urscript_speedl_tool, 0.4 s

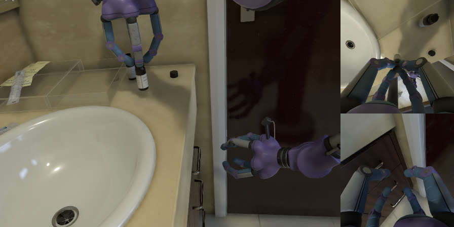R 142 639 726, -70 37 61, 51 86 7, 60, tips 0 -40 179, 40 0 179, 0 40 179, -40 0 179. L -110 239 669, 0 100 0, -19 0 98, 20, tips 0 20 178, 20 0 178, 0 -19 177, -19 0 178. Camera 1161, -6 53 85, 99 11 0

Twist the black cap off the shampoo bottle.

speedl(in_tool([-0.004, -0.085, -0.028, 0.44, -0.06, -0.54]), a=5) # right
rq_move(177) # right
set_thumb([0.000, 0.000, 0.000]) # right
set_index([0.000, 0.000, 0.000]) # right
set_middle([0.000, 0.000, 0.000]) # right
set_ring([0.000, 0.000, 0.000]) # right
speedl(in_tool([-0.012, -0.049, -0.017, -0.17, -0.21, 0.10]), a=5) # left
rq_move(248) # left
set_thumb([0.000, 0.000, 0.000]) # left
set_index([0.000, 0.000, 0.000]) # left
set_middle([0.000, 0.000, 0.000]) # left
set_ring([0.000, 0.000, 0.000]) # left
